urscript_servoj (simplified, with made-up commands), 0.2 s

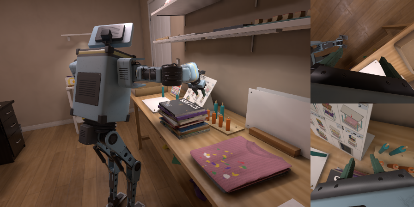R joints 104 113 -91 124 76 -52 24, 364 -552 190, 56 -6 -82, -13 -99 -1, 46. L joints 122 66 -82 127 105 -103 -28, 363 295 295, 2 2 -100, 100 -2 2, 110. Torso joints 466. Base. Camera -791 -989 535, 77 56 -31, 56 -82 -7
right: servoj([1.8133, 1.9663, -1.5888, 2.1646, 1.3235, -0.9038, 0.4150])
right: rq_move(149)
left: servoj([2.1308, 1.1535, -1.4261, 2.2160, 1.8373, -1.7999, -0.4938])
left: rq_move(0)
set_torso([0.466])
set_base([0.000, 0.000, 0.0000])

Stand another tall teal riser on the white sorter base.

right: servoj([1.8254, 2.0177, -1.6022, 2.0008, 1.5549, -0.8595, 0.0269])
left: servoj([2.1339, 1.1525, -1.4241, 2.2159, 1.8392, -1.8022, -0.4923])
set_base([0.000, 0.000, -0.0001])
